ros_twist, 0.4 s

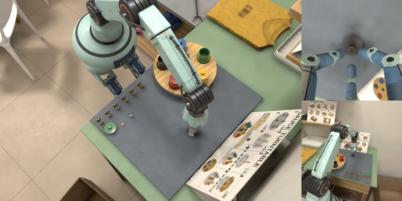R 565 -91 82, -1 1 -100, 100 -2 -1, 27, tips 0 -22 147, 19 11 147, -18 10 146. Base. Camera 797 -463 1171, -36 27 -89, 71 70 -7

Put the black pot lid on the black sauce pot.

twist: {linear: {x: 0.001, y: -0.001, z: -0.010}, angular: {x: 0.00, y: 0.00, z: 0.00}}
gripper: {position: 0.027}
thumb: {thumb_x: 0.000, thumb_y: 0.000, thumb_z: 0.000}
index: {index_x: 0.000, index_y: 0.000, index_z: 0.000}
middle: {middle_x: 0.000, middle_y: 0.000, middle_z: 0.000}
cmd_vel: {linear: {x: 0.000, y: 0.000}, angular: {z: 0.000}}
